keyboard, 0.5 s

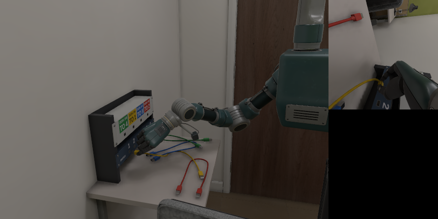R -105 420 843, -68 67 30, -39 1 -92, 2, tips 16 34 124, 16 58 126, 7 45 63, -10 43 56, -22 42 51. Base. Camera 503, -1 30 95, 100 4 0

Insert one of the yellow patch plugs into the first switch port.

> a3 r1 s1 k1 e3 x2
